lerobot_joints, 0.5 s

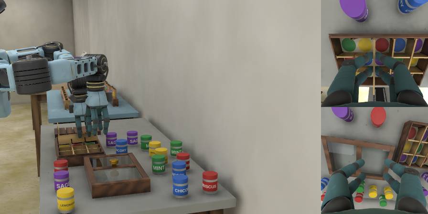R joints 113 77 -108 126 96 -90 -42, 381 -291 160, 0 0 -100, 0 100 0, 41, tips 19 -29 131, 19 29 131, -19 29 131, -19 -29 131. L joints 99 13 -108 102 -87 73 -11, 396 -20 78, 5 0 -100, -15 -99 -1, 0, tips 19 6 130, 19 -8 131, -19 -8 131, -19 6 131. Torso joints 682. Base. Camera 25 -1636 502, 39 90 -19, 91 -40 -1
{"right_j1.pos": 112.9, "right_j2.pos": 77.1, "right_j3.pos": -108.3, "right_j4.pos": 125.9, "right_j5.pos": 96.3, "right_j6.pos": -90.2, "right_j7.pos": -42.1, "right_grip.pos": 37, "right_thumb_x.pos": 18.6, "right_thumb_y.pos": -28.9, "right_thumb_z.pos": 131.1, "right_index_x.pos": 18.6, "right_index_y.pos": 28.8, "right_index_z.pos": 131.1, "right_middle_x.pos": -18.6, "right_middle_y.pos": 28.8, "right_middle_z.pos": 131.1, "right_ring_x.pos": -18.6, "right_ring_y.pos": -28.8, "right_ring_z.pos": 131.1, "left_j1.pos": 99.3, "left_j2.pos": 12.8, "left_j3.pos": -107.8, "left_j4.pos": 102.2, "left_j5.pos": -87.1, "left_j6.pos": 72.7, "left_j7.pos": -10.6, "left_grip.pos": 0, "left_thumb_x.pos": 18.8, "left_thumb_y.pos": 6.5, "left_thumb_z.pos": 130.2, "left_index_x.pos": 18.6, "left_index_y.pos": -7.7, "left_index_z.pos": 130.7, "left_middle_x.pos": -18.6, "left_middle_y.pos": -7.7, "left_middle_z.pos": 130.6, "left_ring_x.pos": -18.6, "left_ring_y.pos": 6.3, "left_ring_z.pos": 130.6, "t1.pos": 682.1, "forward.pos": 0.0, "left.pos": 0.0, "turn_left.pos": 0.0}

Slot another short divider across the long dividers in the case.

{"right_j1.pos": 112.8, "right_j2.pos": 76.9, "right_j3.pos": -108.3, "right_j4.pos": 125.4, "right_j5.pos": 96.4, "right_j6.pos": -90.2, "right_j7.pos": -42.3, "right_grip.pos": 37, "right_thumb_x.pos": 18.6, "right_thumb_y.pos": -29.1, "right_thumb_z.pos": 131.1, "right_index_x.pos": 18.6, "right_index_y.pos": 28.8, "right_index_z.pos": 131.4, "right_middle_x.pos": -18.6, "right_middle_y.pos": 28.8, "right_middle_z.pos": 131.4, "right_ring_x.pos": -18.6, "right_ring_y.pos": -28.8, "right_ring_z.pos": 131.4, "left_j1.pos": 94.9, "left_j2.pos": 10.8, "left_j3.pos": -110.0, "left_j4.pos": 97.3, "left_j5.pos": -87.6, "left_j6.pos": 71.0, "left_j7.pos": -13.4, "left_grip.pos": 0, "left_thumb_x.pos": 18.9, "left_thumb_y.pos": -7.5, "left_thumb_z.pos": 122.3, "left_index_x.pos": 18.6, "left_index_y.pos": 15.3, "left_index_z.pos": 117.7, "left_middle_x.pos": -18.6, "left_middle_y.pos": 15.2, "left_middle_z.pos": 117.7, "left_ring_x.pos": -18.6, "left_ring_y.pos": -16.1, "left_ring_z.pos": 117.0, "t1.pos": 681.5, "forward.pos": 0.0, "left.pos": 0.0, "turn_left.pos": 0.0}
